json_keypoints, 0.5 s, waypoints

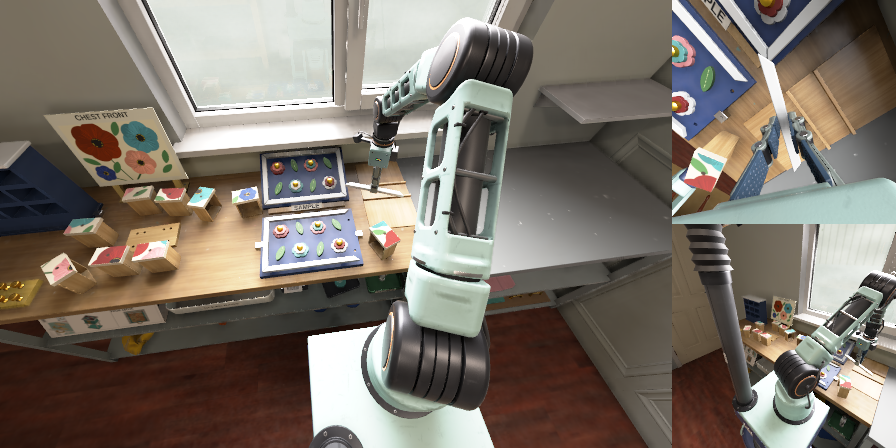R 591 -96 114, 0 0 -100, 92 -39 0, 17. Base. Head -8 54. Camera -8 125 740, 58 -8 -81, -14 -99 0
{"arm": {"points": [591.1, -95.5, 234.0, 574.0, -88.4, 114.0, 607.9, -102.8, 114.0]}, "base": [0.0, 0.0, 0.000], "head": [-0.136, 0.943]}

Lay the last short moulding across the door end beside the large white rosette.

{"arm": {"points": [552.2, -66.1, 231.6, 537.7, -68.6, 111.7, 566.1, -63.3, 111.6]}, "base": [0.0, -0.1, 0.000]}
